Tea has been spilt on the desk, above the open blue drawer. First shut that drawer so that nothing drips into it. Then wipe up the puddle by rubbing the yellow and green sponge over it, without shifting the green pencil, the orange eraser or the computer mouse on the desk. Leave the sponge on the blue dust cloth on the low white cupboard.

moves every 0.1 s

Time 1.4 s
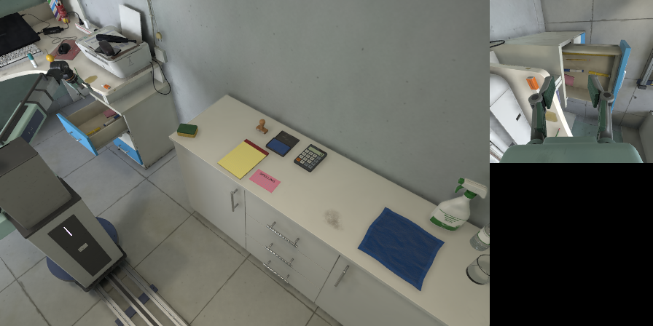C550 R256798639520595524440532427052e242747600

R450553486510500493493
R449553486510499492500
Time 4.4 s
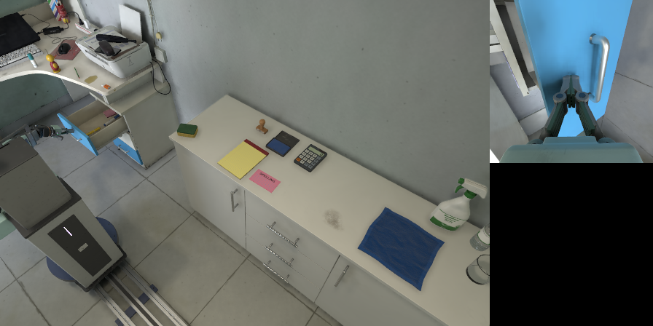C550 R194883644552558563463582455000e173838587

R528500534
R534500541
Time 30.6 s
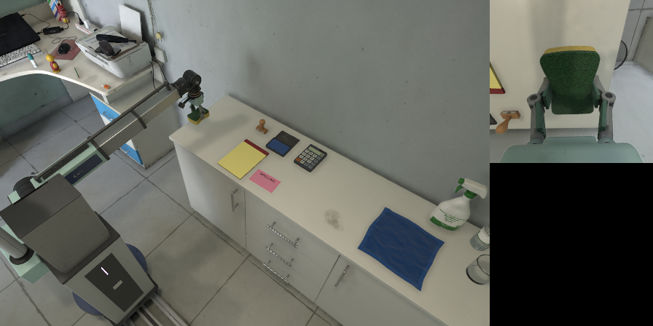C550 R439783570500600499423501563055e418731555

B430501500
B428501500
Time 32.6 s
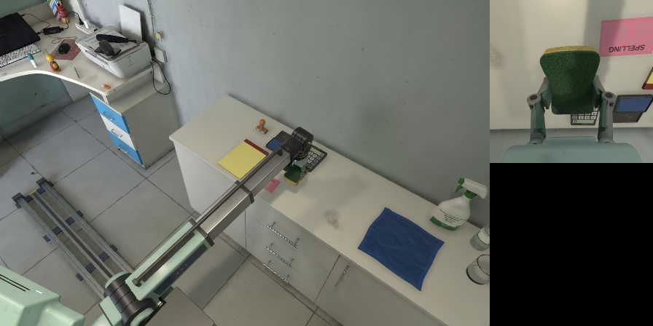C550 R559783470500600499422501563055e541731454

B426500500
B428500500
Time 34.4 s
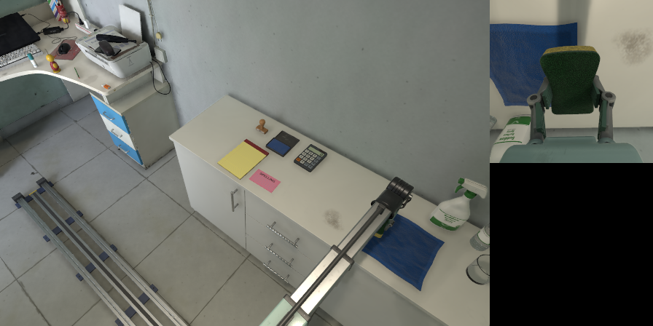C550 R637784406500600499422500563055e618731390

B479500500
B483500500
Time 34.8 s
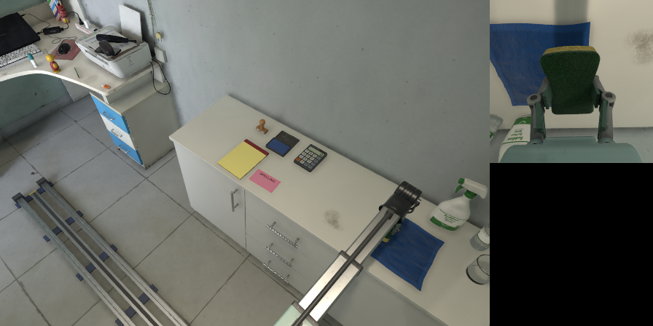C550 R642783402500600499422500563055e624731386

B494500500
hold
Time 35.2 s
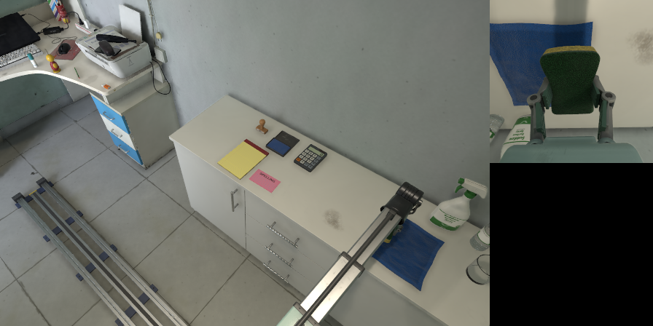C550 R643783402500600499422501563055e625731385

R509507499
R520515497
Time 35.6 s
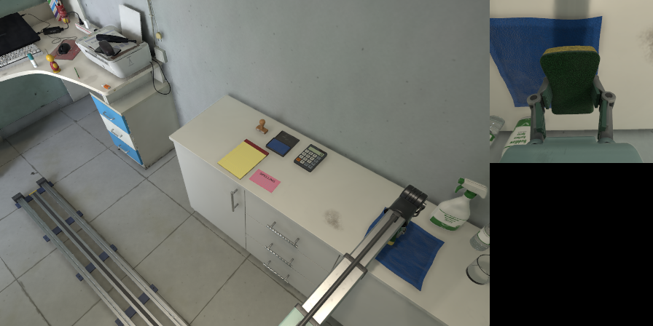C550 R649788401500600499422500563055e629734384

R540535495
R537537495501500500500
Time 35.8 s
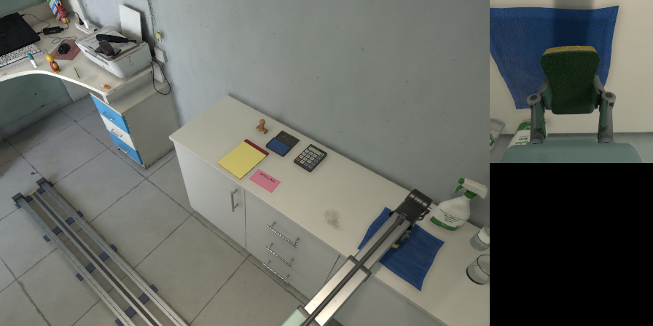C550 R655794400500600499422500563055e635739384

R530536496
R522534497
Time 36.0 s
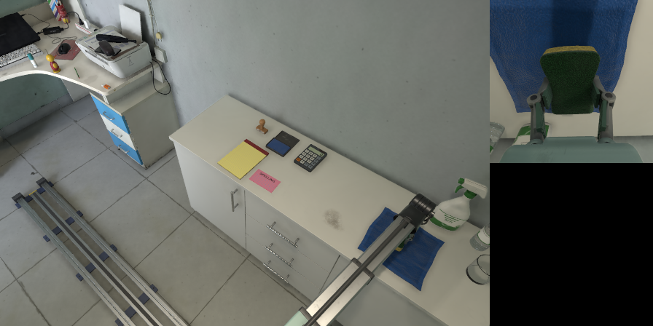C550 R660799399500600500422500563055e640744383

R516533498
R512531498
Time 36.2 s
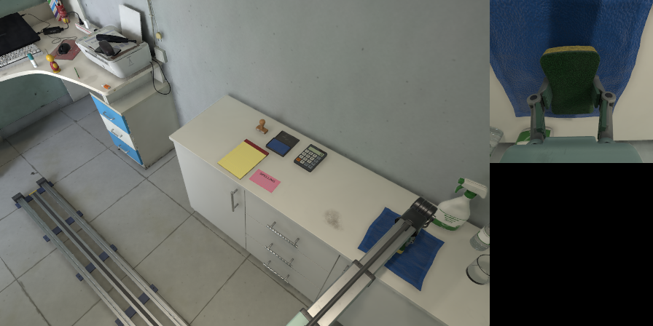C550 R662804399500600500422500563055e643748383

R508528499
R505522499
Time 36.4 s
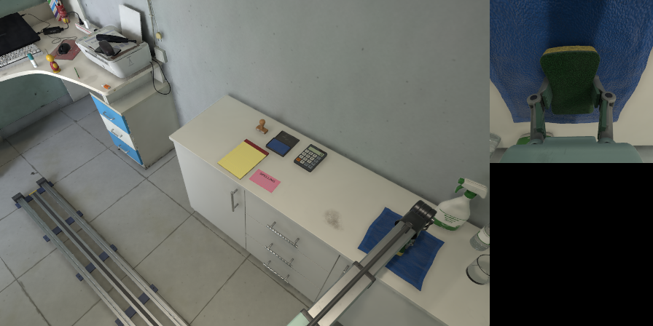C550 R664809399500600500422500563055e644753383

R502514500
R501507500
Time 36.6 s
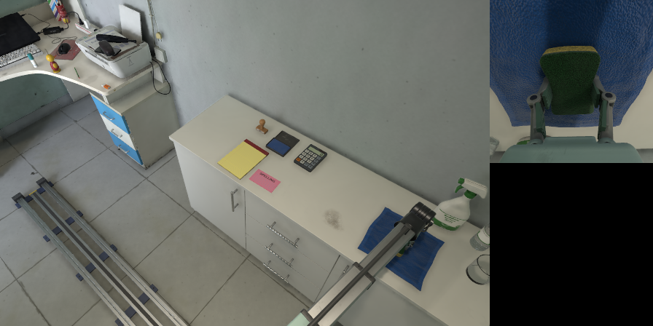C550 R664811399500600500422500563055e645755383

hold
hold
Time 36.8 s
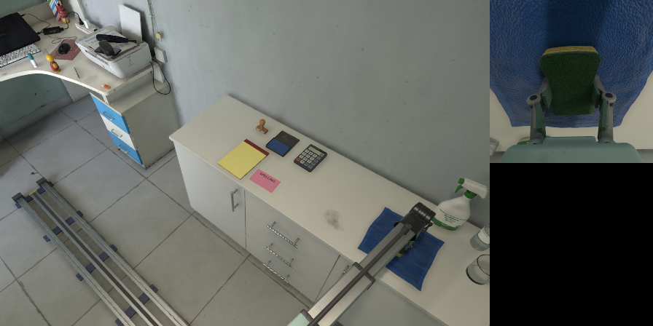C550 R664811399500600500422500563055e645756383

R500501500500500500540
R500501500500500500540
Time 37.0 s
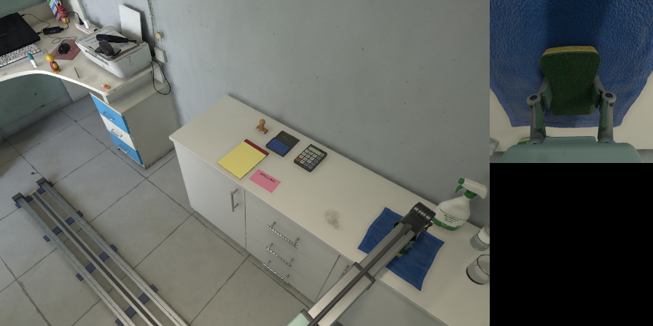C550 R664811399500600500422500563055e645756383

R500501500500500500540
R500501500500500500535
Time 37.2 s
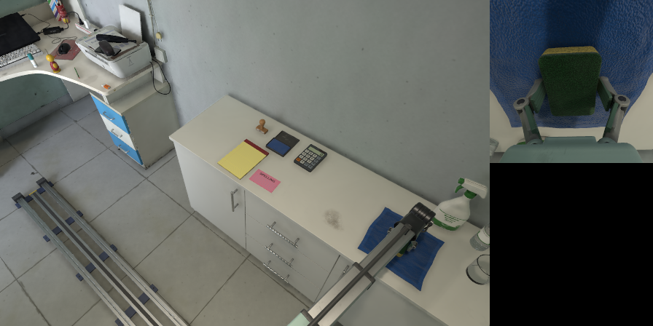C550 R664812399500600500422500563089e645756383

hold
hold
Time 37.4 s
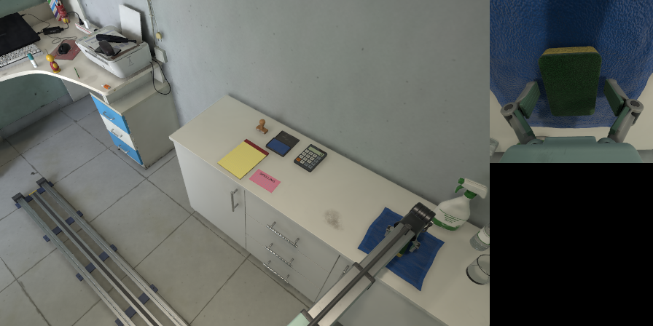C550 R664812399500600500422500563096e645756383

R500492500
R499479499
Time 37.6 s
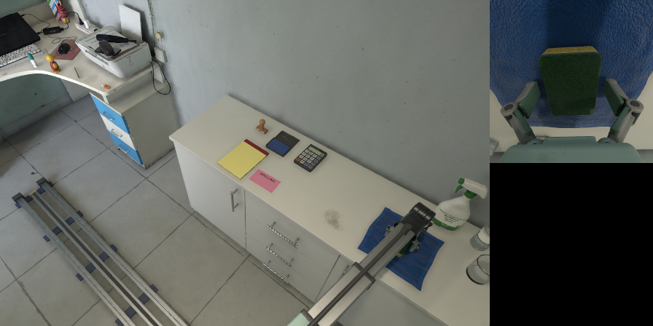C550 R664811399500600500422500563096e645756383

R498462497
R495447494
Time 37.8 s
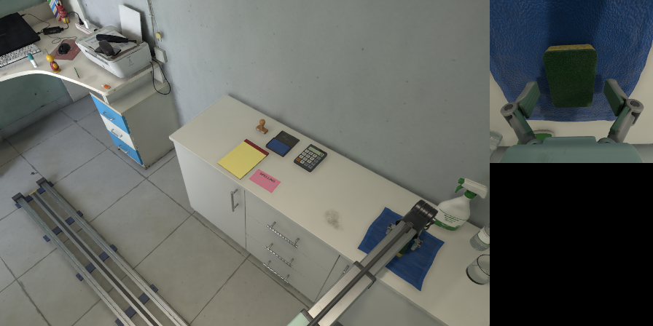C550 R664805398500600500422500563096e645752383

R490439488
R482438479
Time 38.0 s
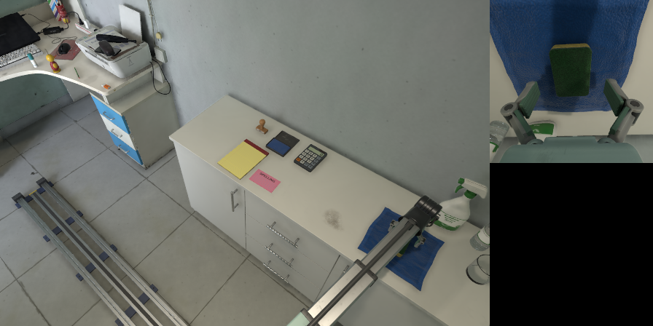C550 R662795397500600500422500563096e644743381

R476443471
R472452466
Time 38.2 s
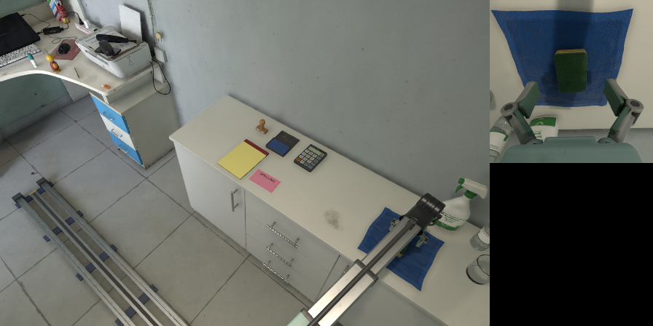C550 R659786392500600500422500563096e640735378

R474461467
R478471473
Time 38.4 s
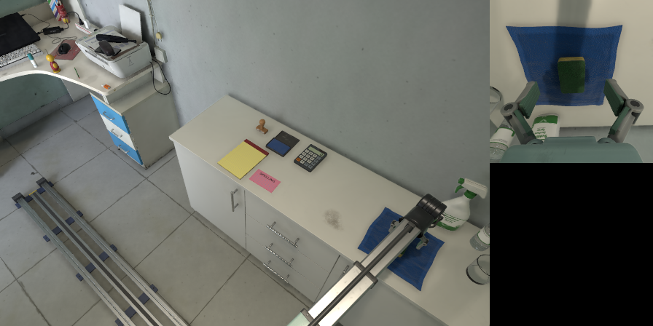C550 R654780387500600500422500563096e636729372

R485481481
hold
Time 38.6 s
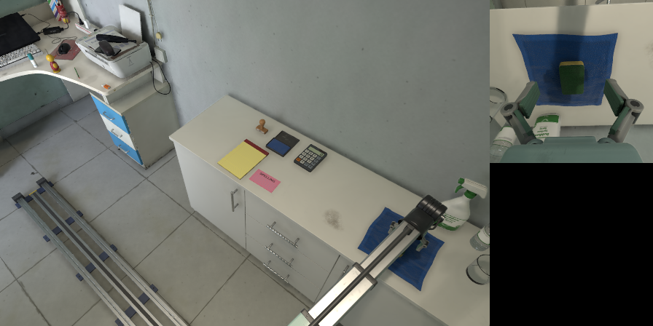C550 R652777384500600500422500563096e633726369

hold
hold
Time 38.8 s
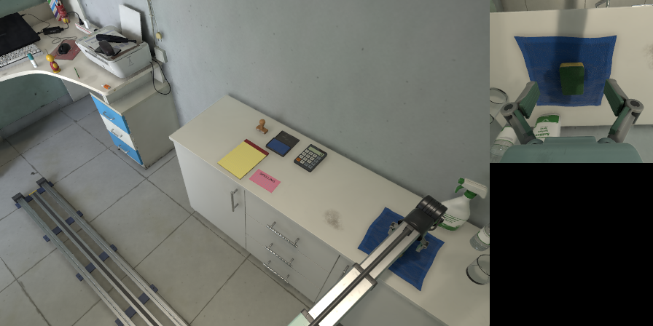C550 R651777383500600500422500563096e632725368

hold
hold
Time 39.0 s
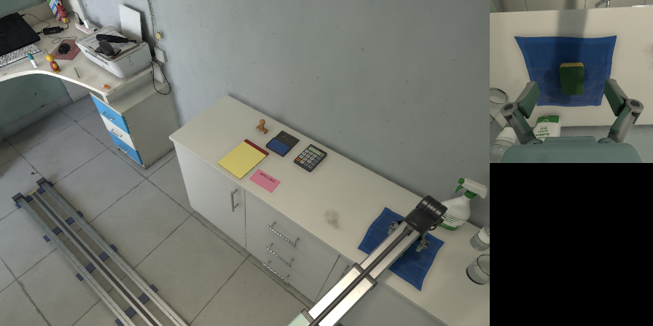C550 R651777383500600500422500563096e632725368

hold
hold
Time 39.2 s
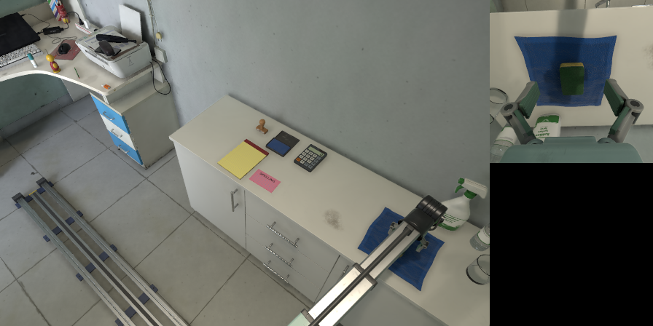C550 R651777383500600500422500563096e632725368

hold
hold
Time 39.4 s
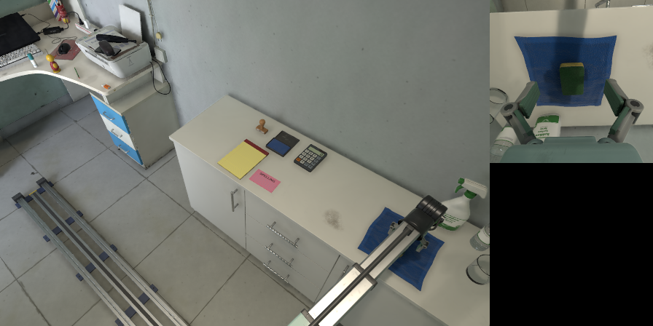C550 R651777383500600500422500563096e632725368

hold
hold
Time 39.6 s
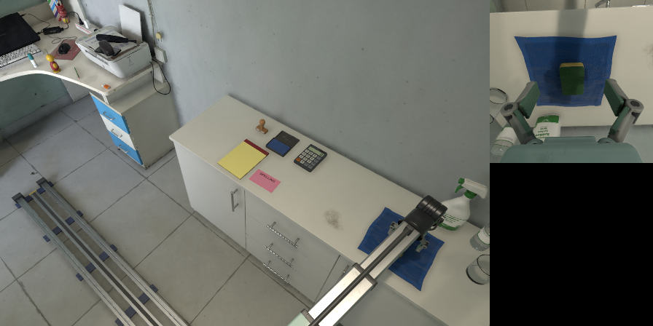C550 R651777383500600500422500563096e632725368

hold
hold
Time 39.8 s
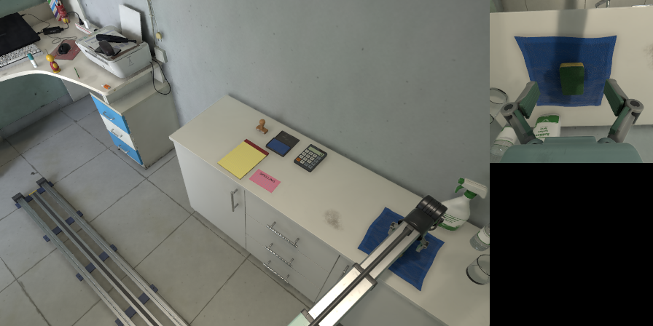C550 R651777383500600500422500563096e632725368

hold
hold
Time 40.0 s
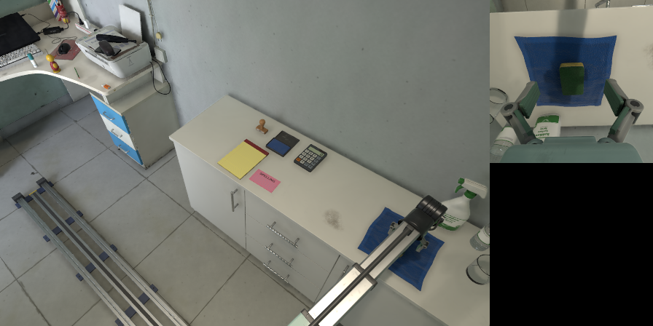C550 R651777383500600500422500563096e632725368

done
